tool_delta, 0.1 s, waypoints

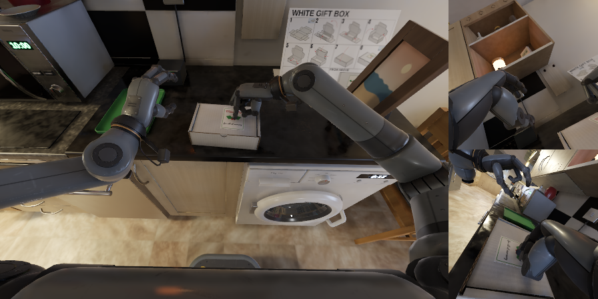R 40 364 426, -38 92 0, -87 -36 34, 0, tips 24 44 81, 24 47 124, 6 43 75, -13 40 67. L -140 252 381, 27 46 85, -5 88 -47, 52, tips 16 -13 124, 27 -81 125, 6 -81 125, -13 -40 66. Base. Head 1 52. Camera 440, 0 79 61, 100 0 0

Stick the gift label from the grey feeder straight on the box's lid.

R509502493501500500500t500500500i500499500m500500500r500500500 L500500501500500500501t500500500i500500500m500500500r500500500 B500500500 E502498
